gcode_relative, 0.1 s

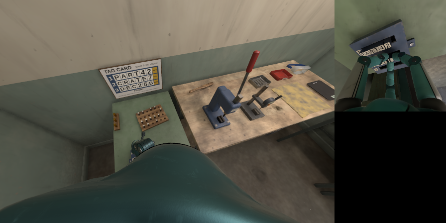R 232 187 50, -15 0 -99, -48 -88 7, 11, tips 0 -14 152, 12 7 153, -12 7 153. Base. Camera 99 8 823, 53 7 -84, 12 -99 0

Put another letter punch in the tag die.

G91 G1 X0.0 Y0.0 Z0.0 A0.0 B0.0 C0.0 S9.4
M100 (thumb) 0.0 -3.1 1.0
M100 (index) 3.0 2.0 1.1
M100 (middle) -2.0 2.0 1.0
